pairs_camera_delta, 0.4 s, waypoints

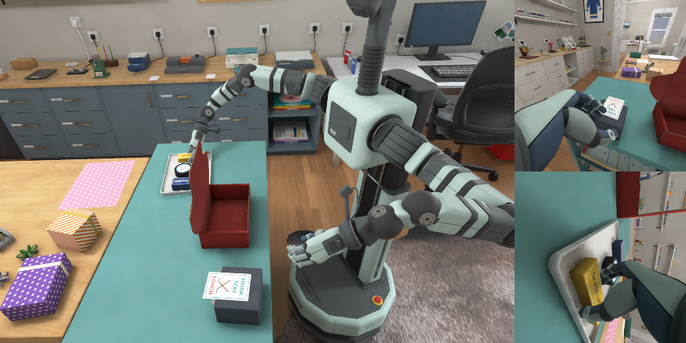R -291 -67 1372, -52 71 47, 10 60 -79, 53, tips 12 7 105, 20 73 106, 5 73 105, -8 34 56. L 96 170 726, -48 21 85, 74 -43 52, 32, tips 12 -17 105, 18 -61 105, 3 -62 105, -10 -62 102. Base. Camera 788, -4 -80 -60

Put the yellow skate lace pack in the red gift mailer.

R: position x=+0 y=+0 z=+1 grip=-8 thumb thumb_x=+0 thumb_y=+4 thumb_z=+0 index index_x=+0 index_y=-4 index_z=+0 middle middle_x=+0 middle_y=-5 middle_z=+0 ring ring_x=+0 ring_y=+0 ring_z=+0 | L: position x=+0 y=+0 z=+0 thumb thumb_x=+0 thumb_y=+0 thumb_z=+0 index index_x=+0 index_y=+0 index_z=+1 middle middle_x=+0 middle_y=+0 middle_z=+0 ring ring_x=+0 ring_y=+0 ring_z=+0 | base forward=+0 left=+0 turn_left=+0.0
